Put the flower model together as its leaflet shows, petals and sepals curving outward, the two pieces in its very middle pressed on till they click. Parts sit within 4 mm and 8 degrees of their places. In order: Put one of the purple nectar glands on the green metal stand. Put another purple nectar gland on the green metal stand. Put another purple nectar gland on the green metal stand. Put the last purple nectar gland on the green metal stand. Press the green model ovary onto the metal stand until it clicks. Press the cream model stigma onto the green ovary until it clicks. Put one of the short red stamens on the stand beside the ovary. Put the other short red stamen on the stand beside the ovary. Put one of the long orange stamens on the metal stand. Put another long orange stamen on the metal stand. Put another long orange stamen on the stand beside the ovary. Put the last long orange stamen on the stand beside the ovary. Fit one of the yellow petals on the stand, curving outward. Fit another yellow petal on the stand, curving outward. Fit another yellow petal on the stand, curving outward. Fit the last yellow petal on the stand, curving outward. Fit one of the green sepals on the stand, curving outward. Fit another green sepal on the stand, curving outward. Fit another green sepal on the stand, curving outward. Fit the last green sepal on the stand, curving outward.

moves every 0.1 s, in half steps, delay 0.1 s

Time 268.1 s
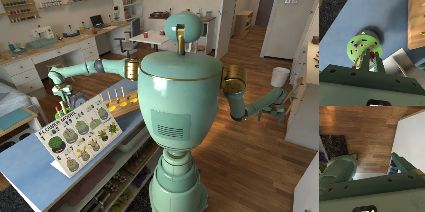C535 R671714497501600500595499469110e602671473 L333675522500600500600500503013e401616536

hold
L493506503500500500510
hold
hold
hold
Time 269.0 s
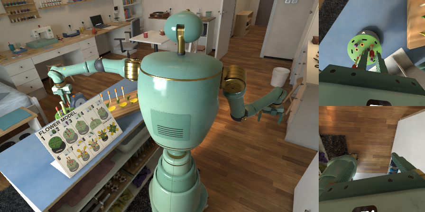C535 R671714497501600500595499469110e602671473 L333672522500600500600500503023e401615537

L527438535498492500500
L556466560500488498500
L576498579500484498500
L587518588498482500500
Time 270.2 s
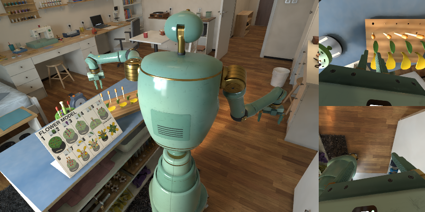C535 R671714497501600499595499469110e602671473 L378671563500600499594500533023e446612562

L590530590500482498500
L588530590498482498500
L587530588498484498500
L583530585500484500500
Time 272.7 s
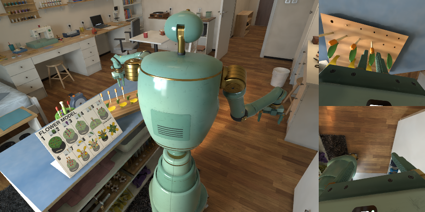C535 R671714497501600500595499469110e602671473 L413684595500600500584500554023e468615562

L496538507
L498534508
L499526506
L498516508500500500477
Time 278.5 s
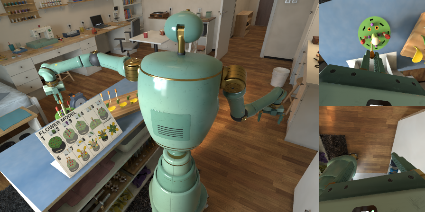C535 R671714497501600500595499469110e602672473 L332663506500600500585500553013e396603533

L494518501
L493518503
L493516503
hold
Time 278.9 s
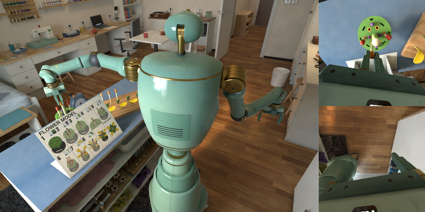C535 R671714497501600500595499469110e602671473 L332665506500600500585500553013e396604533

hold
hold
L496506501498500500510
hold
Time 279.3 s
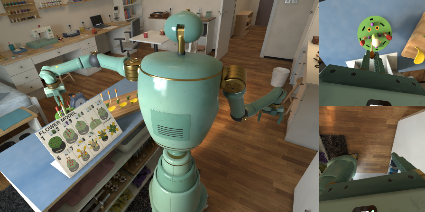C535 R671714497501600500595499469110e602672473 L332666506500600500585500553013e396605533

L493506503
hold
L493502503
L495488503500500498500
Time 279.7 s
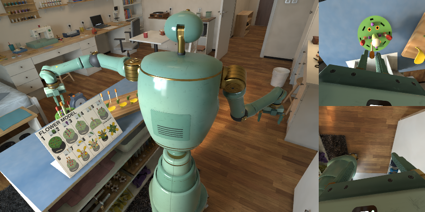C535 R671714497501600500595499469110e602672473 L332666506500600499585501553023e396605533

L498466508
L508442518500498500500
L524442536500496500500
L547472564500494498500
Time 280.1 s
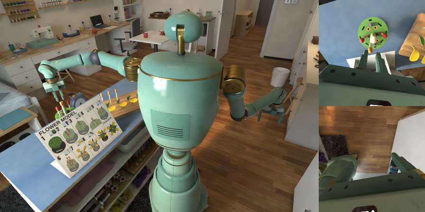C535 R670714497501600500595499469110e602672473 L333658507500600500584500554023e398602535

L564506587498492498500
L573528595498492498500
L576538598498492498500
L575540595498490498500
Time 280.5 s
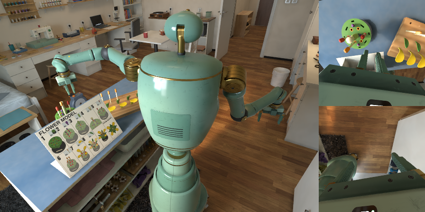C535 R671714497501600499595499469110e602672473 L346656523500600500582500558023e411600548

L575540595498490498500
L575540595498492500500
L575540595498492500500
L575540595500492498500
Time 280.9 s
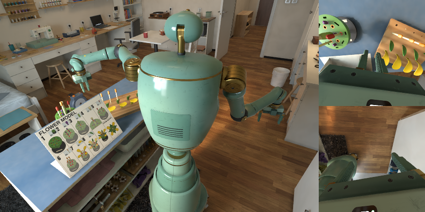C535 R671714497501600499595499469110e602672473 L364664544499600499577501563023e429603558

L576540598500492498500
L574540599500492498500
L574538597498492498500
L576540598498490498500
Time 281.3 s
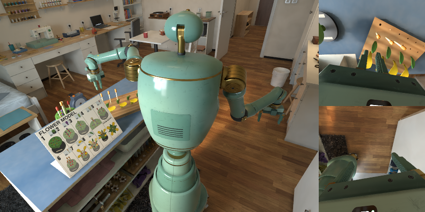C535 R671714497501600499595499469110e602672473 L380671564500600500573500568023e445605562

L574540597500490500500
L571540592500492500500
L561540582500494500500
L539542554500496498500
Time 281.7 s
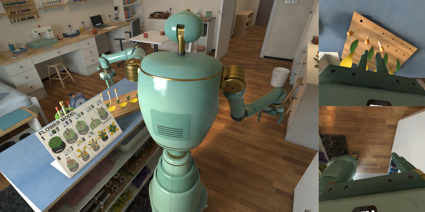C535 R671714497501600500595499469110e602672473 L396678582500600499569501573023e457608563

L516538530
L503530515
L498518508
L497510505
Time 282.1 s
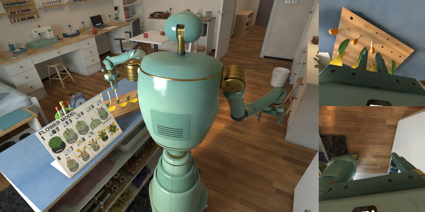C535 R671714497501600500595499469110e602672473 L400684587500600499568500574023e459611563

hold
hold
L496506507
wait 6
L498506508
hold
hold
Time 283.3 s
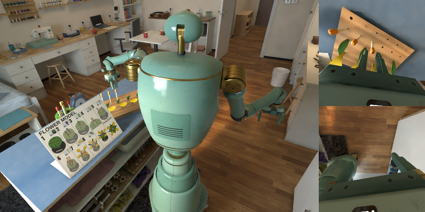C535 R671714497501600500595499469110e602672473 L400685587500600500568500574023e459612563

L496506507
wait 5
L496518507
L498532508
L498538508
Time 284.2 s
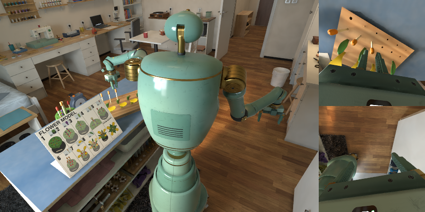C535 R671714497501600500595499469110e602672473 L400685587500600500568500574023e459612563

L496536507
L496526507
L497518505500500500477
hold
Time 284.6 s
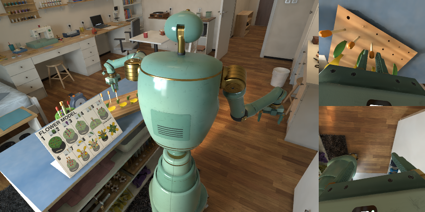C535 R671714497501600500595499469110e602672473 L400691587500600500568500574023e458616562

hold
hold
L496504507
L496490507
L496470507
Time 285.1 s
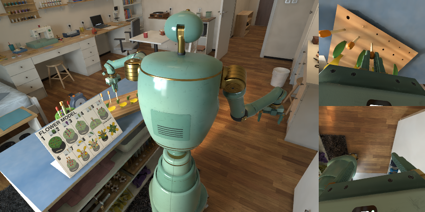C535 R671714497501600500595499469110e602672473 L400692587500600500568500574013e458616562

L499436506
L497406505
L493386503
L484382496
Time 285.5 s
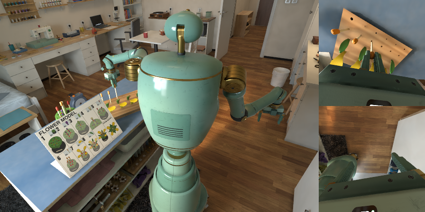C535 R671714497501600500595499469110e602672473 L400678587500600500568500574013e460608563

L464390479
L442406460
L421428441
L409446432e469446491
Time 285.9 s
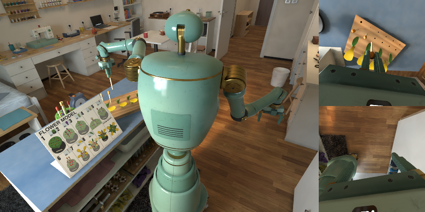C535 R671714497500600500595499469110e602672473 L394655582500600500568500574013e458594563

L402462426e461456489
L400472426e454468487
L401476424e448474484
L399476423e441472478
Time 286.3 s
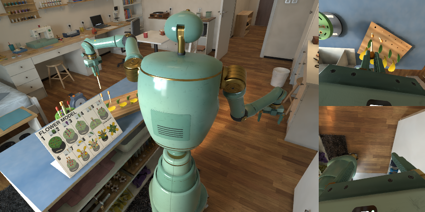C535 R671714497500600500595499469110e602671473 L376645566501600500568499574013e442588560

L397478421e436476473
L397480421e436476467
L397480423e436472459
L395480420500502502500e433476452
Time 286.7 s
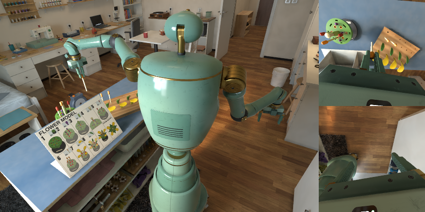C535 R671714497500600500595499469110e602671473 L356640549501600500568499574013e423585553

R498502502 L395486420
L393496422
L398524427
L408554436
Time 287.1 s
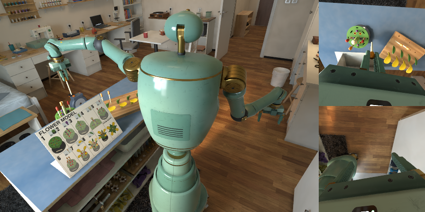C535 R671714497500600500595499469110e602671473 L336636531501600500568499573013e403585538

L435590460
L464610486
L483596504
L490570506
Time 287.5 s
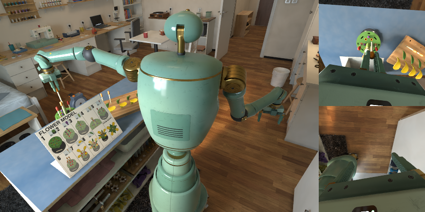C535 R670714497500600500595499469110e602671473 L324648521501600500568499573013e392595526

L492544506
L493528505
L490516506
L490512508498500498500
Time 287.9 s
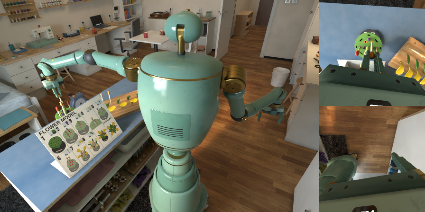C535 R671714497501600500595499469110e602671473 L324660521500600500568500573013e392599526

hold
hold
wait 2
L491508504
hold
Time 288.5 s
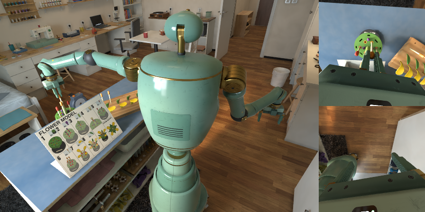C535 R671714497501600500595499469110e602671473 L324660521500600500568500573013e391599526

hold
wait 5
L493512505
L493516505500500498500
L491520504
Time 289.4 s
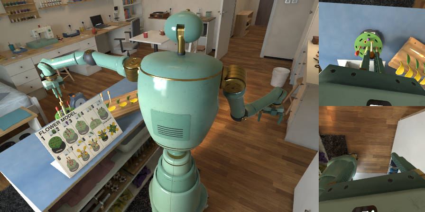C535 R671714497501600500595499469110e602671473 L324660521500600500568500573013e392599526

L491522504
L491522504
L490522506
L490522506
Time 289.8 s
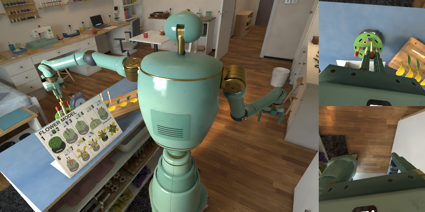C535 R671714497501600500595499469110e602671473 L324662521500600501568500573013e391600526

L490524506
L490524506
L492522506
L493520505
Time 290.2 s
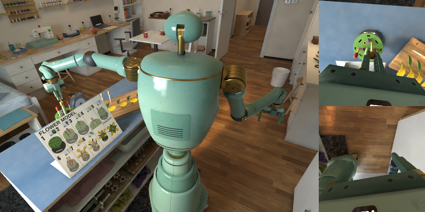C535 R671714497501600500595499469110e602671473 L324665521500600500568500573013e391601525

hold
hold
L490512506
hold
hold
